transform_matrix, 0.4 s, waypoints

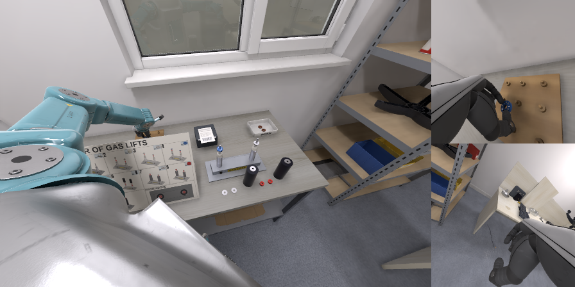R 503 -379 281, 0 0 -100, 41 -91 0, 22, tips 16 21 106, 17 72 108, 6 44 74. L 349 703 48, 0 0 -100, 16 -99 0, 10, tips 18 -29 107, 18 -63 108, 7 -44 64. Base. Head 36 48. Camera 122 47 640, 54 39 -74, 59 -81 0
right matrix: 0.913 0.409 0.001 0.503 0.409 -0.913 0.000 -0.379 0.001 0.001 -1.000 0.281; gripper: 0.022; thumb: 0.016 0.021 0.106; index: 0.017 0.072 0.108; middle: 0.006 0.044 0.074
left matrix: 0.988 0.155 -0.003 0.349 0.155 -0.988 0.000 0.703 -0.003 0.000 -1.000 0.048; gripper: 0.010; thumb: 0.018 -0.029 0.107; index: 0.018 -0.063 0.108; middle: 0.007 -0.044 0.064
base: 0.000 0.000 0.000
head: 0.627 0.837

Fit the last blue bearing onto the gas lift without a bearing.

right matrix: 0.914 0.406 -0.002 0.503 0.406 -0.914 0.001 -0.379 -0.002 -0.002 -1.000 0.281
left matrix: 0.999 0.049 -0.003 0.412 0.049 -0.999 0.001 0.644 -0.003 -0.002 -1.000 0.079; gripper: 0.000; thumb: 0.019 -0.036 0.103; index: 0.019 -0.054 0.104; middle: 0.007 -0.045 0.063
head: 0.626 0.836
